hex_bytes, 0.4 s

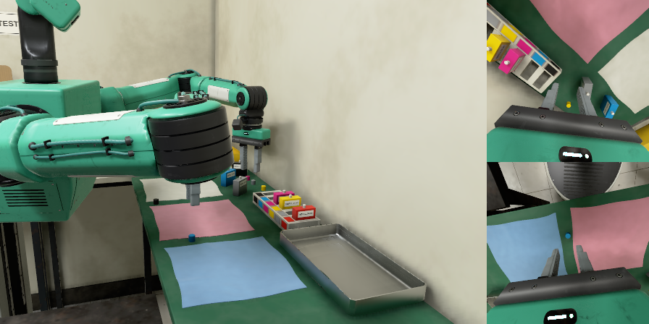R -111 317 891, 0 100 0, -34 0 94, 34. L 28 321 1188, 0 100 0, -80 0 60, 38. Base. Camera 428, 1 25 97, 100 -2 0

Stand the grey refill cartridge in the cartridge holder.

8008057FF807801800B096FDA8E8BD80F7FA671A02800800800
